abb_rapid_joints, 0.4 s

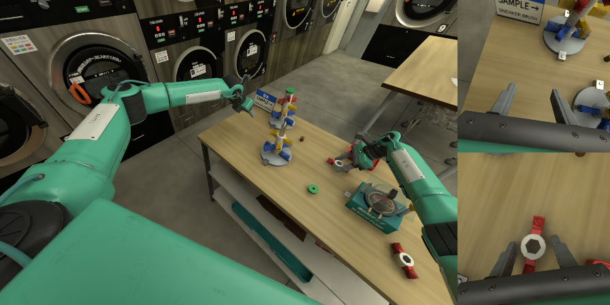R joints 60 22 -48 39 -97 82 -88, 769 -244 19, -2 53 -84, 100 3 0, 58. L joints 82 36 -92 72 -105 49 20, 822 223 143, 51 -21 -83, -37 -93 0, 58. Torso joints 662. Base. Camera 130 31 650, 61 26 -75, 39 -92 0
T_ROB_R: MoveAbsJ [59.7,22.4,-47.7,39.0,-97.1,82.4,-87.6], vmax, fine, tool0;
T_ROB_R: g_MoveTo 58.0;
T_ROB_L: MoveAbsJ [82.0,35.7,-91.8,71.8,-104.9,49.4,19.7], vmax, fine, tool0;
T_ROB_L: g_MoveTo 58.0;
Set_torso [661.7];
Set_base [0.0,0.0,0.0];

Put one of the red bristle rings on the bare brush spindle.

T_ROB_R: MoveAbsJ [59.8,22.3,-47.8,38.9,-97.1,82.4,-87.6], vmax, fine, tool0;
T_ROB_R: g_MoveTo 18.0;
